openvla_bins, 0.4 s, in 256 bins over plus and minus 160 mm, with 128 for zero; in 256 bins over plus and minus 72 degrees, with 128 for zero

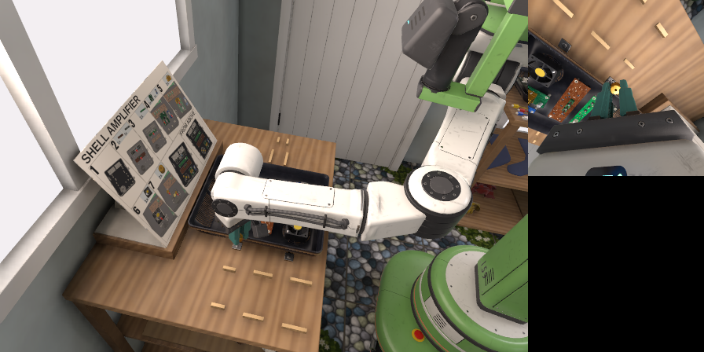R -59 139 783, -7 69 72, -76 44 -49, 17. Base. Camera 778, 7 -69 -72

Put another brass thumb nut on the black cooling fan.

161 117 141 132 80 78 23 128 128 128
